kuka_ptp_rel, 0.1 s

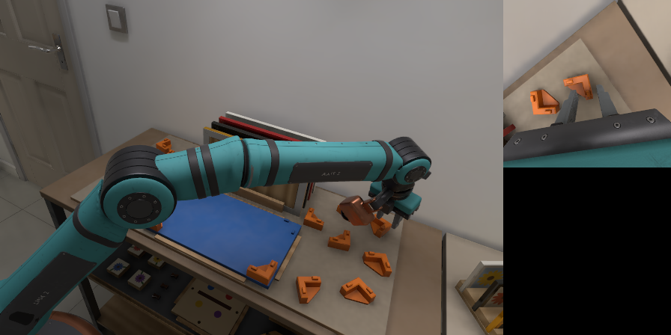R joints 50 37 57 8 70 153, 726 -760 71, 27 -12 -96, -43 -90 0, 35. Camera -10 -648 645, 76 31 -57, 42 -90 8

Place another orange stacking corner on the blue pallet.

PTP_REL {A1 -0.08, A2 -0.01, A3 0.56, A4 0.00, A5 -0.54, A6 0.00}
